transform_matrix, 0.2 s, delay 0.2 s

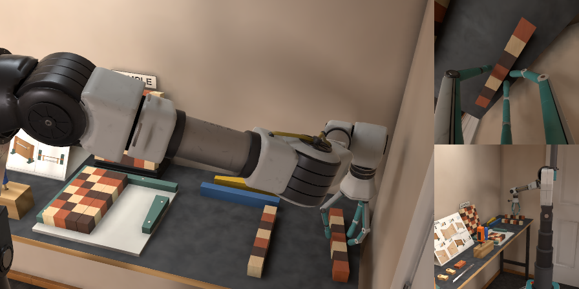R 356 -765 42, 0 1 -100, -11 -99 -1, 38, tips 0 -45 200, 13 8 200, -14 7 200. Base. Camera -566 -448 878, 85 2 -53, 4 -100 2
matrix: 0.994 -0.108 0.000 0.356 -0.108 -0.994 0.006 -0.765 0.000 -0.006 -1.000 0.042; gripper: 0.038; thumb: 0.000 -0.045 0.200; index: 0.013 0.008 0.200; middle: -0.014 0.007 0.200
base: 0.000 0.000 0.000

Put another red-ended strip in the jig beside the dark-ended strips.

matrix: 0.994 -0.107 0.000 0.356 -0.107 -0.994 0.004 -0.765 -0.001 -0.004 -1.000 0.030; gripper: 0.037; thumb: 0.000 -0.044 0.200; index: 0.013 0.008 0.199
